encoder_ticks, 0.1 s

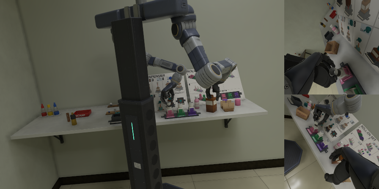R joints -58 -41 67 105 72 -73 -71, 304 -275 141, 0 0 -100, 49 87 0, 49, tips 15 15 124, 24 78 126, 7 79 125, -10 40 66, -22 39 59. L joints 1 55 -104 76 83 -98 -155, 255 20 105, -13 -12 -98, 60 -80 2, 23, tips 15 -27 124, 24 -64 125, 6 -65 125, -10 -43 56, -22 -42 51. Torso joints 750. Base. Camera -987 -716 532, 77 59 -24, 58 -80 -12
1383,1586,2805,3244,2862,1223,1239,49,15,15,124,24,78,126,7,79,125,-10,40,66,-22,39,59,2059,2672,870,2910,2991,930,289,23,15,-27,124,24,-64,125,6,-65,125,-10,-43,56,-22,-42,51,750,0,0,2048

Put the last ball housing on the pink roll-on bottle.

1383,1586,2805,3244,2863,1223,1239,49,15,15,124,24,78,126,7,79,125,-10,40,65,-21,39,59,2049,2664,863,2899,2971,945,297,8,15,-35,122,23,-61,124,6,-60,123,-11,-42,56,-22,-42,51,750,0,0,2048
